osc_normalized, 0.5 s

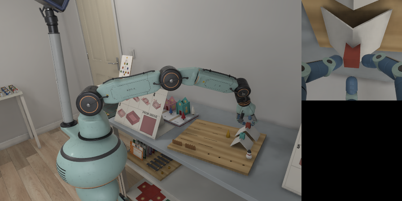R 648 -439 99, 43 0 -90, 29 95 14, 32, tips 0 -23 146, 22 12 146, -21 12 147. Base. Camera -400 -899 701, 59 72 -38, 74 -66 -10

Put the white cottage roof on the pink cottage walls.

[0.001, -0.002, -0.041, 0.000, 0.000, 0.000, 0.86, 0.000, 0.046, -0.020, -0.064, -0.035, -0.025, 0.058, -0.031, -0.029, 0.000, 0.000, 0.000]
